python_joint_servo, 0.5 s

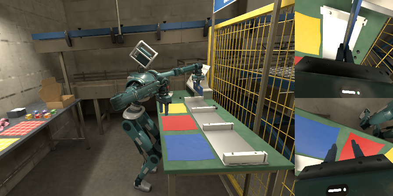R joints 93 90 -72 128 103 -107 -9, 299 -373 156, -1 0 -100, -75 66 1, 46. L joints 96 44 -79 85 93 -106 -32, 513 255 171, 0 1 -100, 96 29 0, 4. Torso joints 352. Base. Camera 502 -1283 559, -31 90 -30, 95 30 -7
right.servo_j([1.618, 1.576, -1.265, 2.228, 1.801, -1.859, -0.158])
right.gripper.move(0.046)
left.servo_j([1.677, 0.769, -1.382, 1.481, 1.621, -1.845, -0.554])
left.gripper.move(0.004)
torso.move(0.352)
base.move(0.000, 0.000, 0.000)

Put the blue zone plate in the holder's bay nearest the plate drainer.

left.servo_j([1.650, 0.530, -1.416, 1.173, 1.540, -1.806, -0.642])
left.gripper.move(0.000)
